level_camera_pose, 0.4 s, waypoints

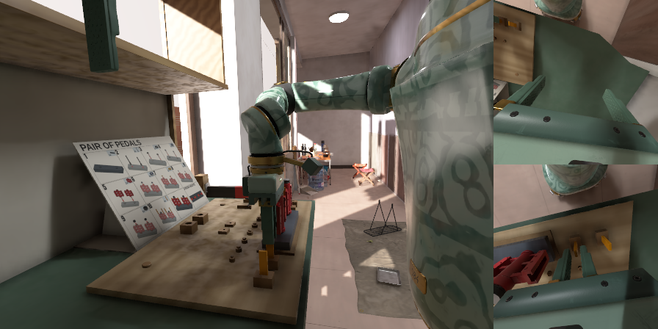R 34 200 481, 0 100 0, -26 0 -97, 18. L -126 -63 163, 0 100 0, -24 0 -97, 110. Base. Camera 1078, -1 13 99, 100 5 0
R509550370500600500474500403018 L468484291500600500476500403110 B500500500

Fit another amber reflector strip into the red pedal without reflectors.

R509550370500600500474500403000
